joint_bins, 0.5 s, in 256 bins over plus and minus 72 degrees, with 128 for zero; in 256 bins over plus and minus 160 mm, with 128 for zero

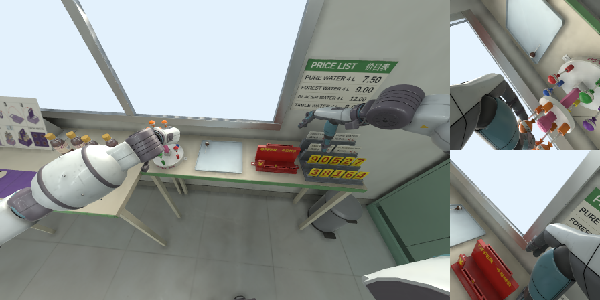R joints 61 95 -51 127 -117 44 -143, 569 -438 265, 10 1 -99, 98 15 10, 119, tips 21 -14 152, 30 130 154, 6 130 154. L joints 67 50 -62 123 9 -67 -31, 739 196 232, 81 52 -28, -40 84 37, 13, tips 21 -35 153, 23 -80 155, 9 -56 78. Torso joints 509. Base. Camera 174 -12 678, 67 -10 -74, -15 -99 0

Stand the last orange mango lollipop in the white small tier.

128 128 128 128 128 128 128 255 128 128 128 128 128 128 128 128 128 128 128 128 128 128 128 128 47 128 134 128 127 121 128 128 130 136 128 128 128 128
